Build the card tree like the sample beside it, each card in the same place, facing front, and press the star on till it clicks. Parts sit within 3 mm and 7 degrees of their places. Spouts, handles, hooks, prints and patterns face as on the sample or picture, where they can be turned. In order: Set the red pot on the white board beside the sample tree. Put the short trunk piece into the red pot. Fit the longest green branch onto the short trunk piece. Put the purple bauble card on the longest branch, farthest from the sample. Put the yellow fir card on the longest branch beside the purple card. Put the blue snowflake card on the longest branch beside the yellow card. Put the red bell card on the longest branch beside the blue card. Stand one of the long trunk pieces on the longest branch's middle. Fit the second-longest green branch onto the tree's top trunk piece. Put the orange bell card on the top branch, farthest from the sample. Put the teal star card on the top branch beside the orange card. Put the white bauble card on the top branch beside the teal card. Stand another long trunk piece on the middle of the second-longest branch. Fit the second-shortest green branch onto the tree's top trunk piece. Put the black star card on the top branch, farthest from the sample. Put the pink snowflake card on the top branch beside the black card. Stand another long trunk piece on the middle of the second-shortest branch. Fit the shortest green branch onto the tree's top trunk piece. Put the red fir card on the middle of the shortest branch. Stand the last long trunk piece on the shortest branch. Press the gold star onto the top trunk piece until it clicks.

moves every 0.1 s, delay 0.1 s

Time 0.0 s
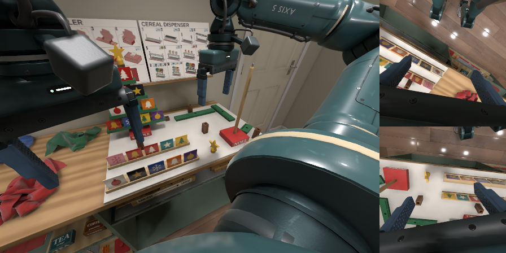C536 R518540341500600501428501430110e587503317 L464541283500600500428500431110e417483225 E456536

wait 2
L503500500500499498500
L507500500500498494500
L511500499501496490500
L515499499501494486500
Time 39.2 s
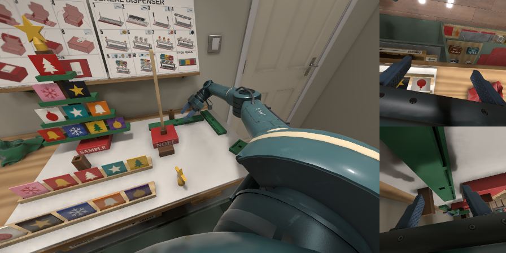C536 R486595407432570477532499405072e547548348 L389578229484597517403488477110e391543147 E456536

hold
hold
hold
R491508498501500501500
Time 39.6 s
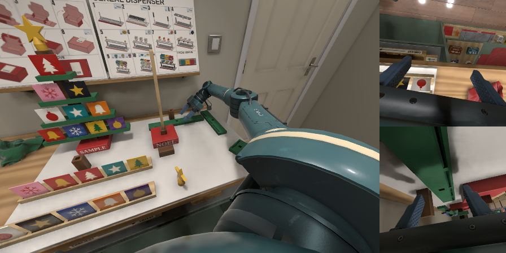C536 R486596407432570476533500406072e544549348 L389578229484597517403488477110e391543147 E456536

R482516495502500501500
R481518494e499512499
R487514496
R493508498
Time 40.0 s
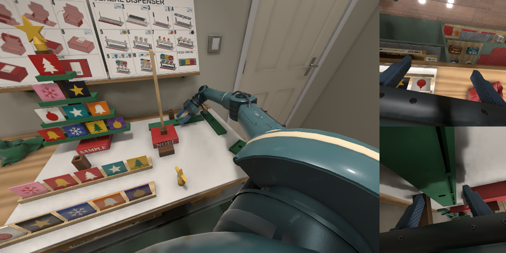C536 R479602405432569477533501406072e544552348 L389578229484597517403488477110e391543147 E456536

hold
hold
R500500500500500500460
R500500500500500500460
R500500500500500500460
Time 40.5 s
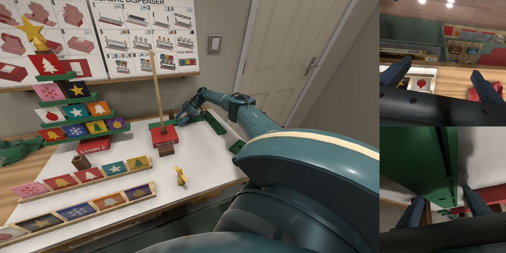C536 R479603405432569477533502406066e544553348 L389578229484597517403488477110e391543147 E456536

R500500500500500500460
R500500500500500500460
R500500500500500500490
R500500500500500500490
R500500500500500500490
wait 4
R506485499500499500500
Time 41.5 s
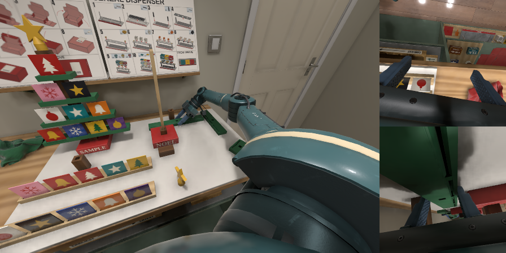C536 R479603405432569477533502406050e544553348 L389578229484597517403488477110e391543147 E456536

R513470497500498500500
R525461493
R535462490499498500500
R543465489
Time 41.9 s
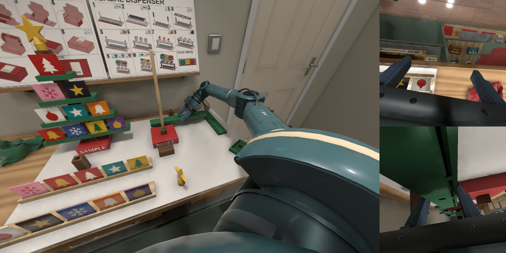C536 R486591402432570476535502406050e556547346 L389578229484597517403488477110e391543147 E456536

R544469487500498501500
R543469484500498501500
R539467481499498500500
R531463476499498500500
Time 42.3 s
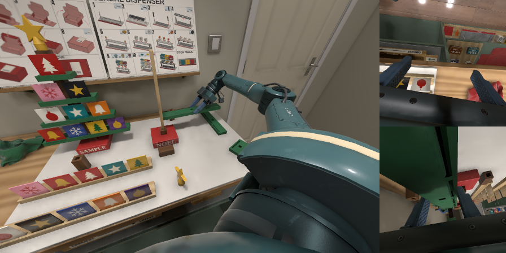C536 R505578396433569474537501407050e573542340 L389578229484597517403488477110e391543147 E456536

R522461470
R510460466500498500500
R499460463
R490461463499498500500
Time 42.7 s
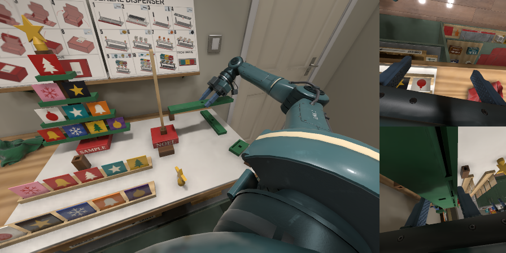C536 R513561383434570473539501408050e584540333 L389578229484597517403488477110e391543147 E456536

R485462463
R480462464
R478461466499499501500
R476460470
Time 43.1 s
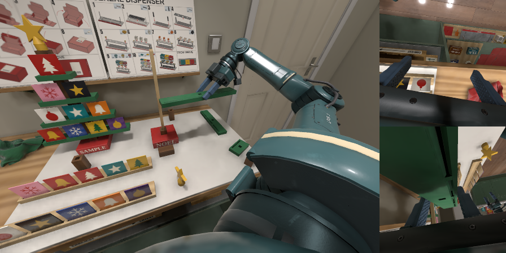C536 R508547369434570472540501408050e587539331 L389578229484597517403488477110e391543147 E456536

R474459474e485489509
R471457480
R468456485500501500500
R466458490500502500500
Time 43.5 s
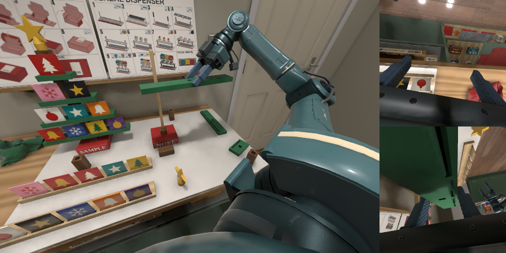C536 R495527357434570471540500409050e578533337 L389578229484597517403488477110e391543147 E456536

R465457493499502501500
R465457496499503501500
R465459498500503500500e462473509
R469465499500504500500e468473504
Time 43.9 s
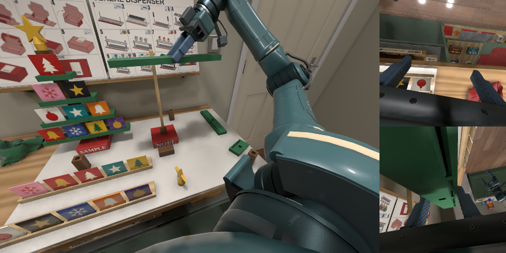C536 R481509354433570473537500407050e562523342 L389578229484597517403488477110e391543147 E456536

R476473500500504500500
R487485500500503501500
hold
hold
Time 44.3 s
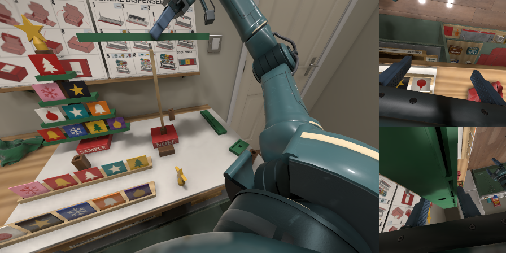C536 R473500354432570476533500406050e555517343 L389577229484597517403488477110e391543147 E456536

R500500500
R499500502
R496500514
R492501526501500500500
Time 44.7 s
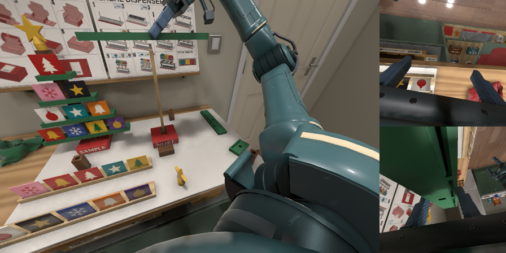C536 R472500355432569477533500405050e553517343 L389577229484597517403488477110e391543147 E456536

R490502530
R491502528502501501500
R494502521
R496503514
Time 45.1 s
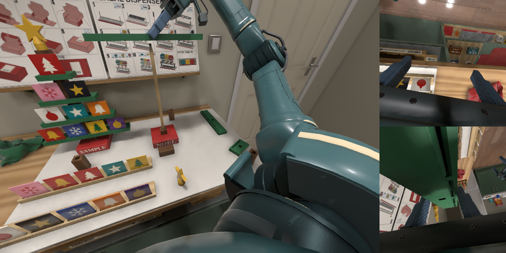C536 R468500367431569478532502405050e546515344 L389577229484597517403488477110e391543147 E456536

R498505507
R499507503
R500508501
R500508500
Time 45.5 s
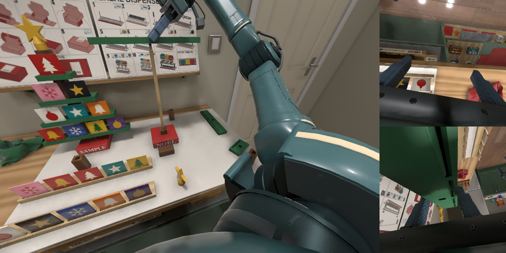C536 R467503369431569478532502405050e546516344 L389577229484597517403488477110e391543147 E456536

R500505499
hold
hold
hold
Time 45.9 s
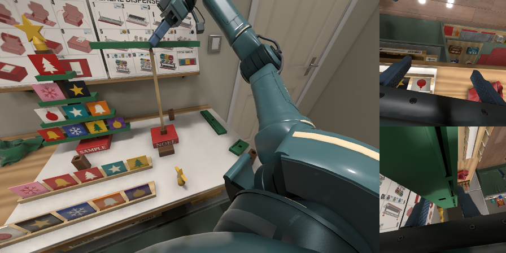C536 R467505369431569478532502405050e547518344 L389577229484597517403488477110e391543147 E456536

R500506500
R500514500e509506501
R501523500e513511502
R501529500e515515502
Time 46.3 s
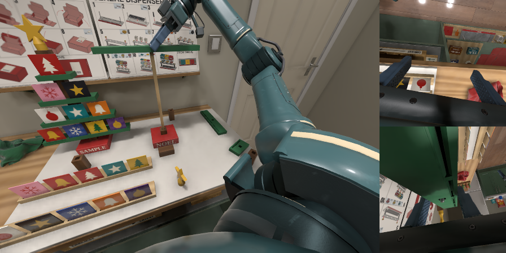C536 R467509369431569479532502405050e549519345 L389577229484597517403488477110e391543147 E456536

R500538500e517520502
R500544500e520521500
R501548501
R501548500
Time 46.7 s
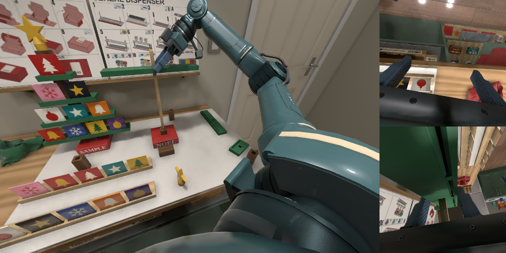C536 R467526369431569478532502405050e556527345 L389578229484597517403488477110e391543147 E456536

R500548500
R500548500
R501548500
R501548500
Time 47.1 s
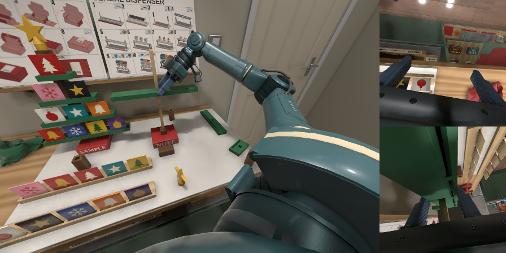C536 R467549369431569478532502405050e564537344 L389578229484597517403488477110e391543147 E456536

R501548501501500499500e510511496
R500548501e508509497
R500548500e506509498
R501548500
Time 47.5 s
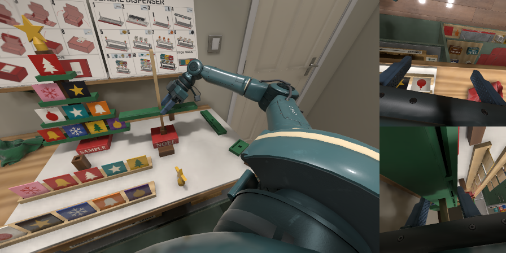C536 R466570370432570478532502405050e568542343 L389578229484597517403488477110e391543147 E456536

R501543500
R501537500
R501527500
R501517500
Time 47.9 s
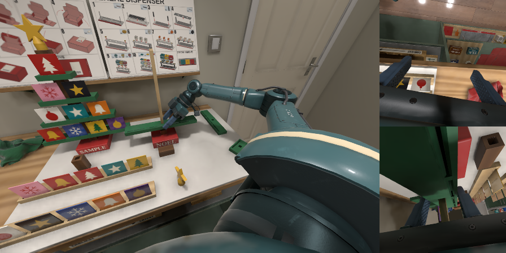C536 R466586370431569478532502405050e568546342 L389577229484597517403488477110e391543147 E456536

R500507501
hold
hold
R501501500500500500512
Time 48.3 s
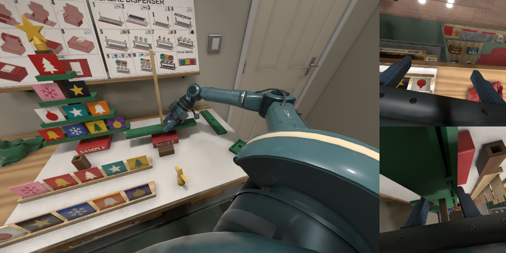C536 R466588370431569478533502405050e568547342 L389577229484597517403488477110e391543147 E456536

hold
hold
hold
R501498501
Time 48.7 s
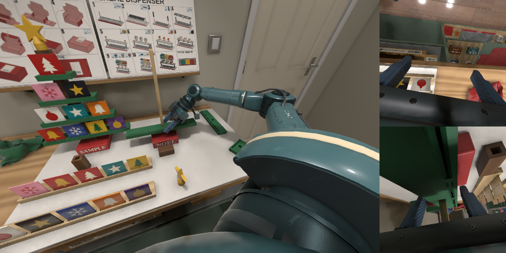C536 R467588370431569478533502405062e568547342 L389577229484597517403488477110e391543147 E456536

R508490503
R516482505500501500462
R520479502501501498500
R521479496501502497500
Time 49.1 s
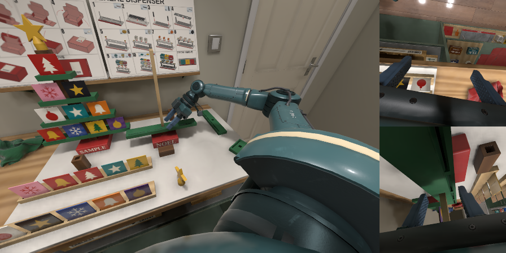C536 R472582371432570479532502405048e572545340 L389577229484597517403488477110e391543147 E456536

R519480482501502495500
R516482467502502492500
R510485456502502491500
R503488453502501491500
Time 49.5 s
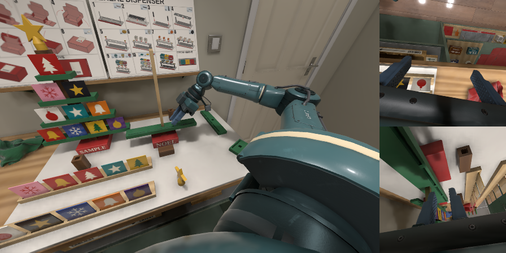C536 R479575359438577484528502404024e580542336 L389577229484597517403488477110e391543147 E456536

R496492452502500491500
R490495451502500491500
R487498450501500491500e484494509
R486502451501500491500e478494513
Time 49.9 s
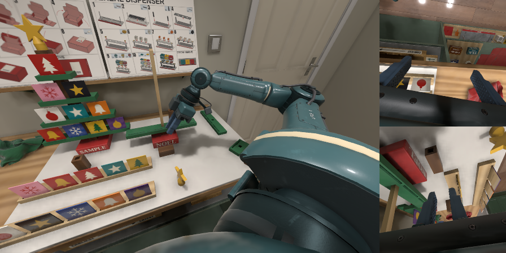C536 R476573338449585487528502404024e578541337 L389578229484597517403488477110e391543147 E456536

R484505453502499491500e471493516
R483508453502499491500
R482509454501499491500
R481512454501499491500
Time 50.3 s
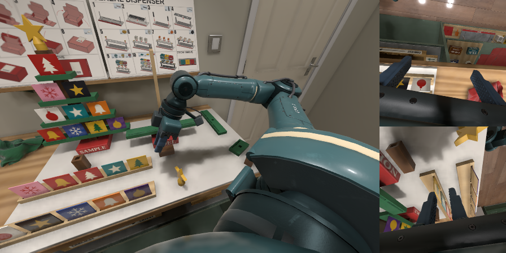C536 R471575320460591489529501404024e568538343 L389577229484597517403488477110e391543147 E456536

R479514456502499492500
R479515458502498492500
R481514464501498493500
R484511472501498494500e455495501
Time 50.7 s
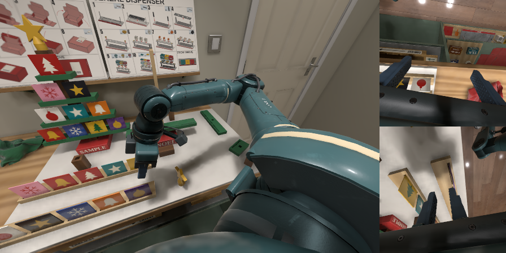C536 R462582300473596491532500405024e538536349 L389577229484597517403488477110e391543147 E456536

R492506484501498497500
hold
R500500500
hold
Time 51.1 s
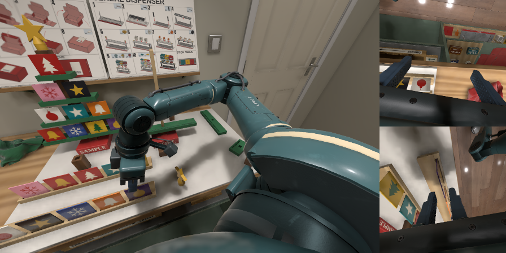C536 R459583296475597492533500406024e531535348 L389577229484597517403488477110e391543147 E456536

hold
hold
R501512500
R501524500500499501500
R501525500
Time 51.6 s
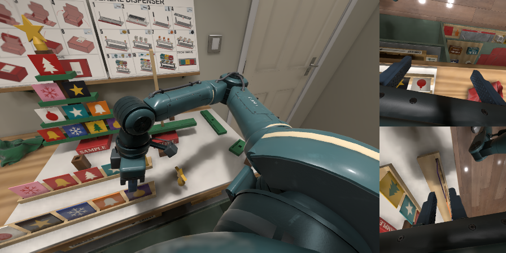C536 R460587296475597492533500406024e532538349 L389577229484597517403488477110e391543147 E456536

R501518501
R500510500
hold
R500500500
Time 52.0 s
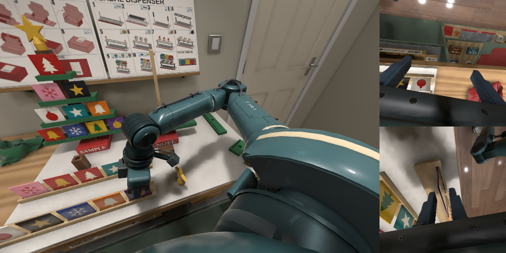C536 R460593296474596491534501406024e532541349 L389577229484597517403488477110e391543147 E456536

R500499501500500500476
hold
R500500500
hold
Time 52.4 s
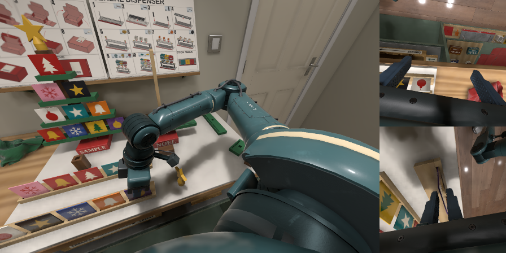C536 R460593297474596491534501406006e532541349 L389577229484597517403488477110e391543147 E456536

hold
hold
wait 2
R500490500
R500479502
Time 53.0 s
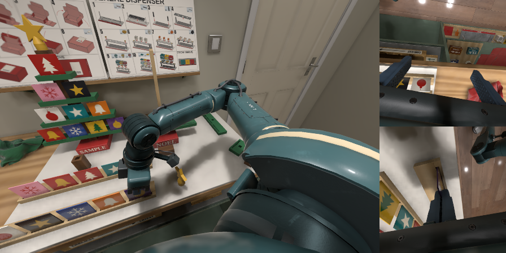C536 R460593296475596491534500406002e532540349 L389577229484597517403488477110e391543147 E456536

R505474511500499500500
R512474522
R518475534
R522478543e545493495
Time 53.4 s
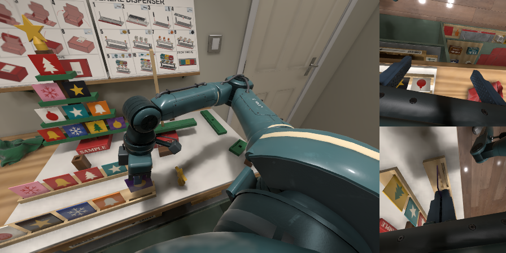C536 R463582303475596491535501406002e542536349 L389577229484597517403488477110e391543147 E456536

R524484548
R524488551
R523491552500501499500
R521491552
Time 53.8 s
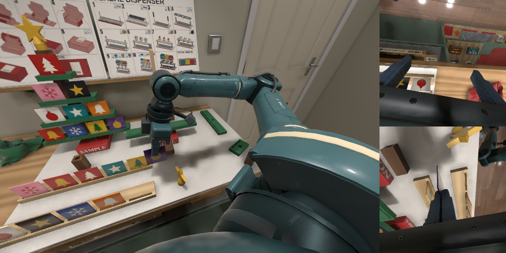C536 R473575324474596491535500406002e560536345 L389577229484597517403488477110e391543147 E456536

R521491551
R521491551
R521491552500501500500
R521492552e508497496
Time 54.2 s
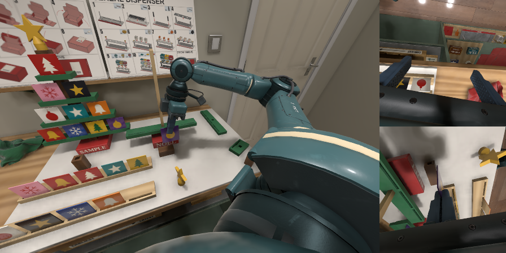C536 R481571346475596491534500406002e568538342 L389577229484597517403488477110e391543147 E456536

R522496551501501499500
R523501549
R521507544
R518509536
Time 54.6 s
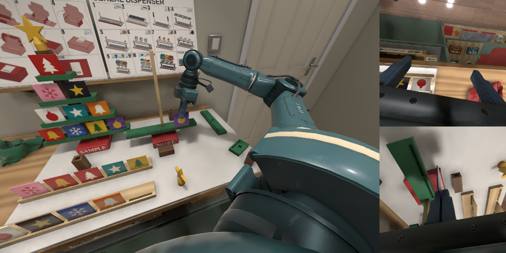C536 R491570367475597491533500406002e570538342 L389578229484597517403488477110e391543147 E456536

R511506521
hold
hold
hold
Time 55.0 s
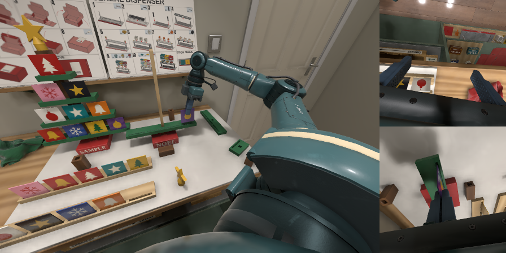C536 R494572375476597491533500406002e570538342 L389578229484597517403488477110e391543147 E456536

hold
hold
R499504501500500501500
R499509501501500502500
R500511501
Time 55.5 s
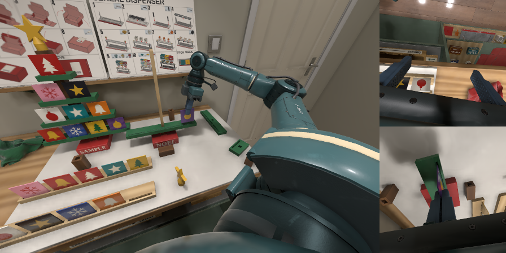C536 R494573375475596492533501406002e571539341 L389578229484597517403488477110e391543147 E456536

R501509500
R500508500
R500508500
R500506500
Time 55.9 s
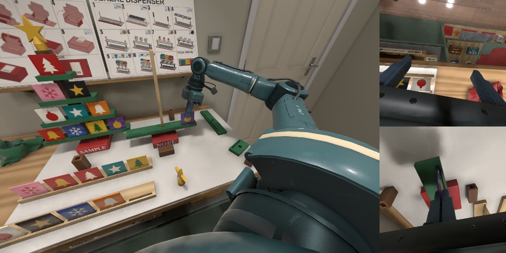C536 R494577375474596493533502406002e571540341 L389578229484597517403488477110e391543147 E456536

hold
hold
hold
R500500500500499500517
hold
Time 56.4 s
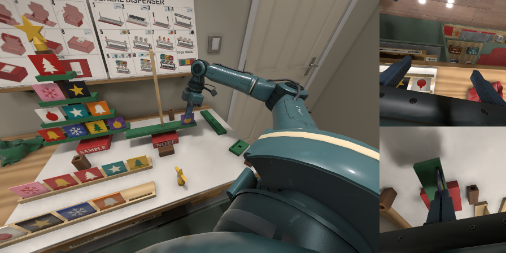C536 R494578375474596493533502406002e572540341 L389578229484597517403488477110e391543147 E456536

hold
hold
hold
hold
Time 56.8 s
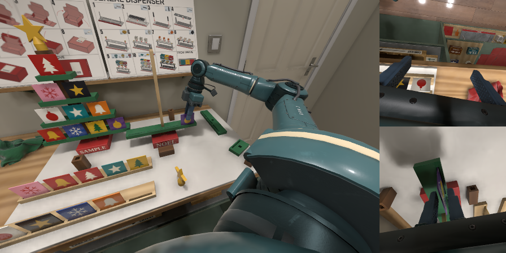C536 R494578375474596492534502406019e571540341 L389578229484597517403488477110e391543147 E456536

R500493500
R500480500
R498471498500500500506
R496471495
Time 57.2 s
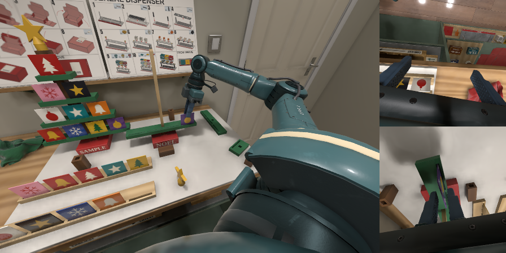C536 R494571375474596492534502406023e570539341 L389578229484597517403488477110e391543147 E456536

R491476487
R483483475e494491502
R476490465
R472497460
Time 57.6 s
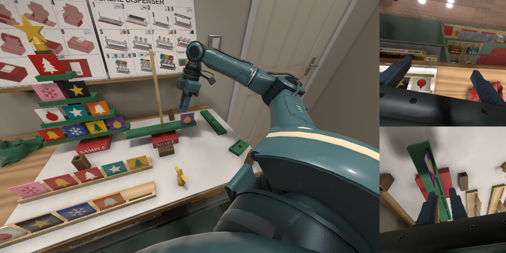C536 R488563365474596493534502406025e568535342 L389578229484597517403488477110e391543147 E456536

R472506459499500499500
R473513460
R473517461
R472519463
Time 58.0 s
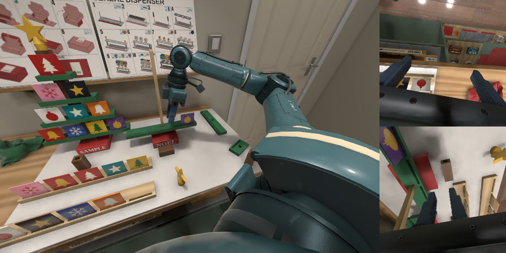C536 R476568348475597492533501406025e562536345 L389578229484597517403488477110e391543147 E456536

R470519464e476500507
R468519466e472498507
R466519468
R464520470
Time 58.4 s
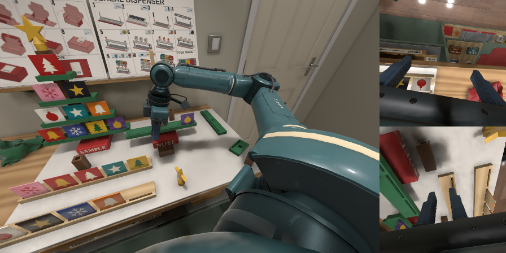C536 R463576333475597492533501406025e550536348 L389578229484597517403488477110e391543147 E456536

R466519473
R470517479499501500500
R479512486
R490505494500500500500
